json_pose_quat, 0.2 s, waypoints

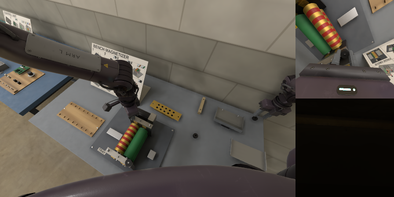R 383 -711 875, 0 0 -100, -45 -89 0, 39. L 422 35 977, 0 0 -100, 95 33 0, 26. Base. Camera 130 -13 1511, 58 -7 -81, -12 -99 0
{"right": {"position": [0.383, -0.711, 0.875], "rotation": [0.000, -0.973, 0.229, 0.000], "gripper": 0.039}, "left": {"position": [0.422, 0.035, 0.977], "rotation": [0.001, 0.581, 0.814, 0.000], "gripper": 0.026}, "base": [0.000, 0.000, 0.000]}

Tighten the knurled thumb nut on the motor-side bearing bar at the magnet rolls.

{"right": {"position": [0.383, -0.711, 0.876], "rotation": [0.001, -0.974, 0.226, 0.000]}, "left": {"position": [0.422, 0.035, 0.978], "rotation": [0.000, 0.874, 0.486, -0.001], "gripper": 0.000}, "base": [0.000, 0.000, 0.001]}
